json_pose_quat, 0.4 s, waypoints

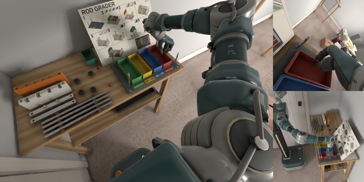R 528 -497 41, -15 8 -99, -9 -99 -7, 0, tips 15 39 125, 24 53 126, 6 54 125, -10 43 56, -22 42 51. Base. Head -32 59. Camera 111 -41 563, 44 -27 -86, -53 -85 0
{"arm": {"position": [0.528, -0.497, 0.041], "rotation": [0.036, -0.996, 0.043, 0.074], "gripper": 0.000, "thumb": [0.015, 0.039, 0.125], "index": [0.024, 0.053, 0.126], "middle": [0.006, 0.054, 0.125], "ring": [-0.010, 0.043, 0.056], "little": [-0.022, 0.042, 0.051]}, "base": [0.000, 0.000, 0.000], "head": [-0.559, 1.022]}

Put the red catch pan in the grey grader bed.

{"arm": {"position": [0.528, -0.496, 0.041], "gripper": 0.006, "thumb": [0.015, 0.036, 0.125], "index": [0.024, 0.056, 0.126], "middle": [0.006, 0.057, 0.125]}, "base": [0.000, 0.000, 0.001]}
